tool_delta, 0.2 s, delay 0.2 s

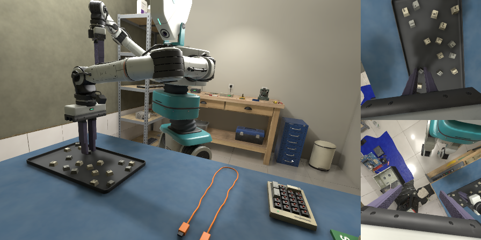R -416 -9 986, 0 100 0, 51 0 -86, 128. L -312 293 625, 0 100 0, -42 0 -91, 20. Camera 316, 2 25 97, 100 -8 0

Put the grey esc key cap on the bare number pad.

R500500500 L525499477500500503480
